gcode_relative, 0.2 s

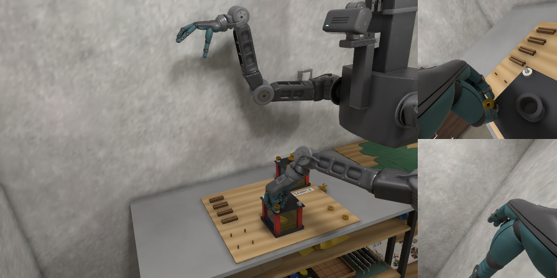R 666 -286 709, 59 -5 -80, 80 -7 59, 96, tips 15 -12 123, 21 106 124, 4 106 125, -13 107 122. L 513 77 147, 0 1 -100, -96 28 0, 17, tips 15 -29 124, 23 -61 125, 6 -61 125, -10 -43 56. Base. Camera 970 881 830, -25 -88 -39, -94 31 -10

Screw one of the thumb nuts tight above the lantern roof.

T2 G91 G1 X-0.2 Y0.9 Z0.0 A0.2 B0.0 C-19.1 S1.8
